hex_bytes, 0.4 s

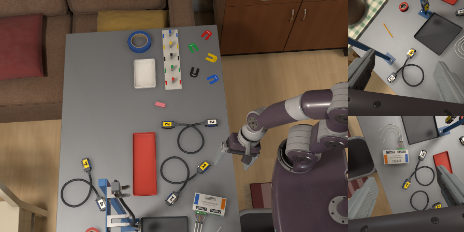R 162 1377 444, -31 90 -30, -95 -30 8, 94. L 49 1374 31, -61 73 31, 75 40 53, 94. Base. Camera 1781, -2 91 41, 100 2 0

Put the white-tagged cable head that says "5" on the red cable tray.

8458457FB7EF7EC774000813809815800800800000800800800
